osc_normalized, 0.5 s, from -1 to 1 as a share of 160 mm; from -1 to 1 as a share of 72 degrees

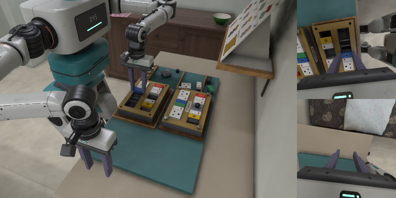R 408 -427 101, 0 0 -100, -100 -3 0, 56. L 341 -10 88, 0 1 -100, -100 -3 0, 44. Base. Camera 683 -689 658, -30 71 -64, 92 39 0

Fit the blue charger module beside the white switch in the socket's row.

[0.000, 0.000, 0.000, 0.000, 0.000, 0.000, 0.13, -0.002, 0.003, -0.132, 0.000, 0.000, 0.000, 0.47, 0.000, 0.000, 0.000]
